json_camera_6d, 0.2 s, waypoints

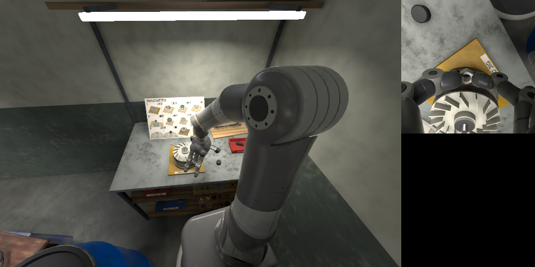R 4 146 770, 0 70 71, -56 59 -58, 12, tips 0 -21 156, 30 95 176, 0 15 159, -30 103 173. Camera 752, 0 -71 -70
{"arm": {"position": [0.004, 0.146, 0.770], "rotation": [0.830, 0.398, -0.391, -0.558, 0.589, -0.585], "gripper": 0.012, "thumb": [0.000, -0.021, 0.156], "index": [0.030, 0.095, 0.176], "middle": [0.000, 0.015, 0.159], "ring": [-0.030, 0.103, 0.173]}}

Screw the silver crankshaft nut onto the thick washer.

{"arm": {"position": [-0.020, 0.110, 0.757], "rotation": [0.817, 0.409, -0.406, -0.576, 0.577, -0.579], "gripper": 0.000, "thumb": [0.000, -0.006, 0.149], "index": [0.030, 0.094, 0.176], "middle": [0.000, -0.010, 0.143], "ring": [-0.030, 0.105, 0.172]}}
